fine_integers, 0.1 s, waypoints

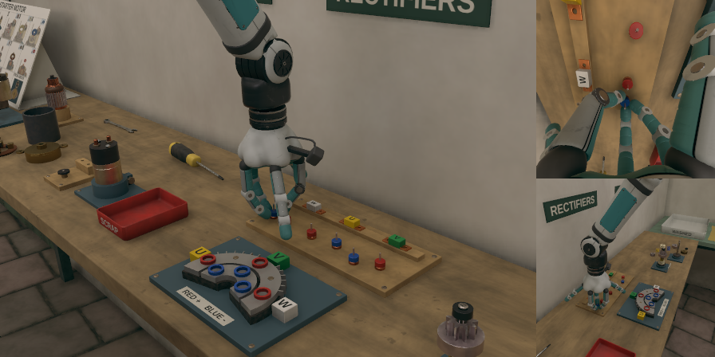R 631 118 849, 1 0 -100, -71 71 -1, 13, tips 0 -14 148, 113 -37 129, 8 11 147, -9 13 147, -113 -37 129. Camera 98 -645 1309, 52 76 -40, 81 -59 -5
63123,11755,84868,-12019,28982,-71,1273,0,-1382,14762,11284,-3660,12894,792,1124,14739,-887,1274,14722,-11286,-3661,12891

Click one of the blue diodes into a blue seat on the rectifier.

63146,11749,84722,-12022,28989,-64,0,0,-482,14262,10784,-3460,13394,492,624,14339,-487,574,14322,-10787,-3461,13391
